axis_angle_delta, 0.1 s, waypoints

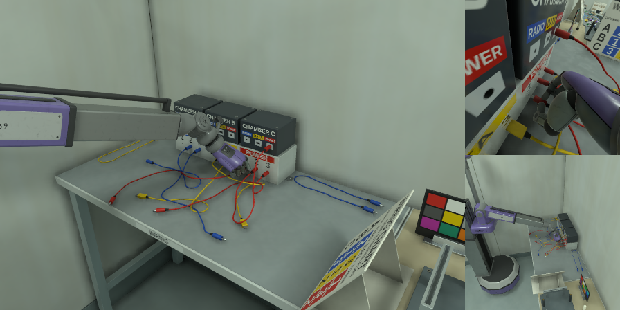R 893 -78 785, 39 17 -91, 20 -98 -9, 0, tips 19 37 104, 19 58 104, 7 33 70, -8 29 64, -17 31 57. Base. Camera 95 -850 1423, 62 63 -46, 70 -71 -2

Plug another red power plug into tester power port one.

position: -0.1 -0.1 0.0; rotation: -0.52 0.02 0.85 0.4; thumb: 0.0 0.3 -0.3; index: 0.0 -0.2 -0.1; middle: -0.1 0.0 0.0; ring: -0.1 0.0 -0.1; little: 0.1 0.0 0.1
base: 0.0 0.0 0.0
